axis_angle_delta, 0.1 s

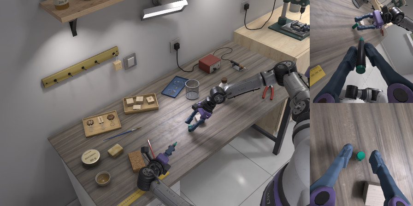R 512 -445 42, 57 31 -76, 48 -88 0, 37. L 563 -182 135, -22 -93 -29, -46 -17 87, 13. Camera 355 641 1162, 22 -72 -66, -97 -24 -7

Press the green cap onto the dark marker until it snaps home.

right position: 0.3 0.2 -0.7; rotation: -0.89 -0.27 0.35 0.1
left position: 0.0 0.0 0.0; gripper: 0.0
